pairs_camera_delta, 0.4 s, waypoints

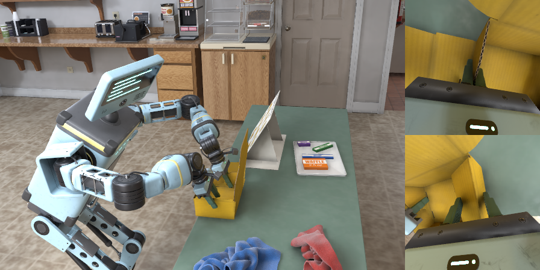R 51 255 1606, 46 75 48, -21 62 -76, 47. L 124 218 1814, 45 86 26, -25 40 -88, 2. Base. Camera 952, -5 -91 -40

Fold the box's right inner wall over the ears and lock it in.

R: position x=+9 y=+25 z=+5 rotation rx=-7.4 ry=+1.5 rz=+0.6 grip=-15 | L: position x=+0 y=+10 z=+4 rotation rx=+0.0 ry=-0.2 rz=+0.4 grip=-2 | base forward=+0 left=+0 turn_left=+0.0
